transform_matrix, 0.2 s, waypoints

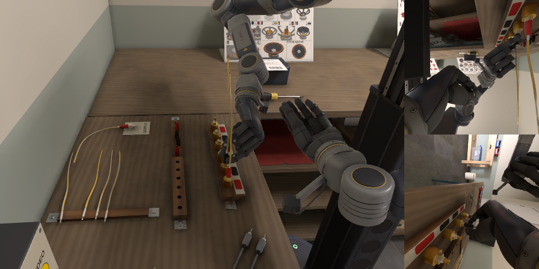R 312 5 65, 72 33 -61, -41 91 1, 1, tips 15 35 124, 16 58 126, 7 45 62, -10 43 56, -22 42 51. L 204 33 196, 34 -82 46, 48 57 66, 0, tips 15 -41 123, 22 -51 126, 4 -50 125, -12 -51 122, -27 -53 109. Base. Camera 466 542 493, -14 -82 -56, -99 15 3
right matrix: -0.563 -0.406 0.720 0.312 -0.243 0.914 0.326 0.005 -0.790 0.008 -0.613 0.065; gripper: 0.001; thumb: 0.015 0.035 0.124; index: 0.016 0.058 0.126; middle: 0.007 0.045 0.062; ring: -0.010 0.043 0.056; little: -0.022 0.042 0.051
left matrix: 0.809 0.481 0.337 0.204 0.001 0.573 -0.820 0.033 -0.587 0.664 0.463 0.196; gripper: 0.000; thumb: 0.015 -0.041 0.123; index: 0.022 -0.051 0.126; middle: 0.004 -0.050 0.125; ring: -0.012 -0.051 0.122; little: -0.027 -0.053 0.109
base: 0.000 0.000 0.000

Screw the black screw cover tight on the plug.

right matrix: -0.444 -0.690 0.571 0.314 -0.420 0.724 0.548 0.004 -0.791 0.003 -0.611 0.066; gripper: 0.004; thumb: 0.015 0.033 0.124; index: 0.015 0.061 0.126; ring: -0.011 0.042 0.056
left matrix: 0.809 0.482 0.337 0.204 0.000 0.573 -0.820 0.033 -0.588 0.663 0.463 0.196; thumb: 0.015 -0.044 0.123; index: 0.021 -0.048 0.125; middle: 0.005 -0.049 0.124
